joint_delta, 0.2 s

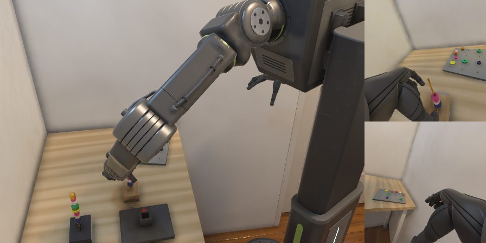R joints -46 14 4 131 61 -38 -32, 279 -142 206, 19 47 -86, 91 25 34, 81, tips 13 -10 103, 18 89 104, 3 90 105, -11 90 102, -24 88 86. L joints -25 67 -26 92 0 0 93, 336 394 92, 8 -40 -91, -98 -19 0, 38, tips 13 -5 98, 13 -75 100, 5 -37 62, -8 -33 56, -18 -32 50. Torso joints 903. Base. Camera -451 785 882, 65 -51 -57, -62 -78 -1

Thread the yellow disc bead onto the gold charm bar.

R500500500500500500501500t500500500 L357570644576533485527487t500490492i500510491m500500500r500500500l500500500 B500500500
